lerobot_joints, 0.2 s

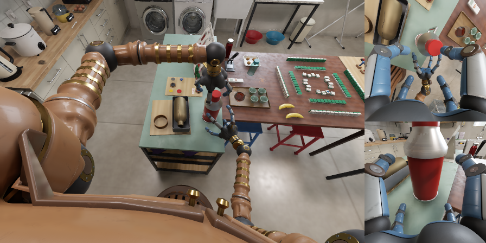R joints 27 -6 -24 82 88 -43 35, 689 -59 102, 74 65 -16, 38 -61 -70, 193, tips 0 -106 179, 106 0 179, 0 106 179, -106 0 179. L joints 32 77 -93 108 64 -82 -105, 685 17 356, 24 -10 -96, 97 -3 25, 109, tips 0 64 179, 64 0 179, 0 -65 179, -65 0 178. Torso joints 554. Base. Head 16 59. Camera 101 19 982, 49 14 -86, 28 -96 0
{"right_j1.pos": 27.4, "right_j2.pos": -5.5, "right_j3.pos": -24.0, "right_j4.pos": 82.1, "right_j5.pos": 88.1, "right_j6.pos": -43.3, "right_j7.pos": 35.4, "right_grip.pos": 99, "right_thumb_x.pos": 0.0, "right_thumb_y.pos": -106.0, "right_thumb_z.pos": 178.8, "right_index_x.pos": 106.2, "right_index_y.pos": 0.2, "right_index_z.pos": 178.9, "right_middle_x.pos": 0.4, "right_middle_y.pos": 106.2, "right_middle_z.pos": 178.9, "right_ring_x.pos": -105.7, "right_ring_y.pos": 0.1, "right_ring_z.pos": 179.1, "left_j1.pos": 31.8, "left_j2.pos": 77.4, "left_j3.pos": -92.9, "left_j4.pos": 107.7, "left_j5.pos": 64.4, "left_j6.pos": -82.3, "left_j7.pos": -105.5, "left_grip.pos": 56, "left_thumb_x.pos": 0.0, "left_thumb_y.pos": 64.4, "left_thumb_z.pos": 178.7, "left_index_x.pos": 64.1, "left_index_y.pos": -0.1, "left_index_z.pos": 179.0, "left_middle_x.pos": 0.1, "left_middle_y.pos": -64.5, "left_middle_z.pos": 178.7, "left_ring_x.pos": -64.6, "left_ring_y.pos": -0.4, "left_ring_z.pos": 178.5, "t1.pos": 554.1, "forward.pos": 0.0, "left.pos": 0.0, "turn_left.pos": 0.0, "pan.pos": 16.4, "tilt.pos": 59.4}

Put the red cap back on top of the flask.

{"right_j1.pos": 29.0, "right_j2.pos": -9.4, "right_j3.pos": -20.4, "right_j4.pos": 87.8, "right_j5.pos": 84.6, "right_j6.pos": -48.6, "right_j7.pos": 37.7, "right_grip.pos": 98, "right_thumb_x.pos": 0.0, "right_thumb_y.pos": -105.8, "right_thumb_z.pos": 178.9, "right_index_x.pos": 105.8, "right_index_y.pos": 0.2, "right_index_z.pos": 178.5, "right_middle_x.pos": 0.3, "right_middle_y.pos": 106.1, "right_middle_z.pos": 179.0, "right_ring_x.pos": -106.2, "right_ring_y.pos": -0.2, "right_ring_z.pos": 179.2, "left_j1.pos": 31.7, "left_j2.pos": 77.4, "left_j3.pos": -92.8, "left_j4.pos": 107.6, "left_j5.pos": 64.7, "left_j6.pos": -82.4, "left_j7.pos": -105.6, "left_grip.pos": 56, "left_thumb_x.pos": 0.0, "left_thumb_y.pos": 64.1, "left_thumb_z.pos": 178.8, "left_index_x.pos": 65.0, "left_index_y.pos": -0.1, "left_index_z.pos": 178.9, "left_middle_x.pos": 0.2, "left_middle_y.pos": -64.3, "left_middle_z.pos": 178.8, "left_ring_x.pos": -65.0, "left_ring_y.pos": -0.4, "left_ring_z.pos": 178.5, "t1.pos": 554.1, "forward.pos": 0.0, "left.pos": 0.1, "turn_left.pos": 0.0, "pan.pos": 16.4, "tilt.pos": 59.4}
